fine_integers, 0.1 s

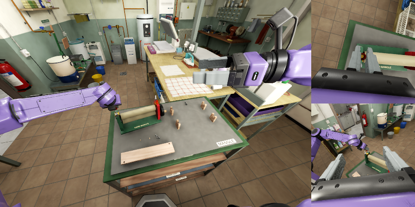R 401 -149 1369, 46 85 -25, 87 -48 -5, 94. L 584 210 1065, 52 13 -84, 24 -97 0, 16. Base. Camera 132 -5 1503, 72 -4 -69, -6 -100 0
40051,-14938,136892,-17974,-10163,-13573,9400,58441,21042,106479,-29344,-3563,-8545,1594,0,0,0

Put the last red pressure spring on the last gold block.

40099,-14926,136881,-17982,-10161,-13574,9400,57600,21203,104942,-29047,-4548,-8323,0,1,0,2
